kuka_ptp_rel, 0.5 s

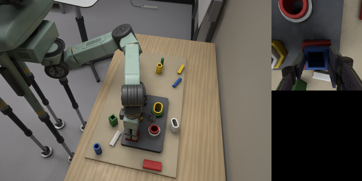R joints -21 111 81 98 68 95 -77, 650 -255 77, -1 0 -100, -4 -100 0, 39. Torso joints 586. Base. Camera 724 -618 820, -10 61 -79, 98 17 0

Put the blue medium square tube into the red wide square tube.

PTP_REL {A1 -0.10, A2 -0.19, A3 0.18, A4 0.39, A5 0.28, A6 -0.39, A7 -0.15}
GRIP(52.3)
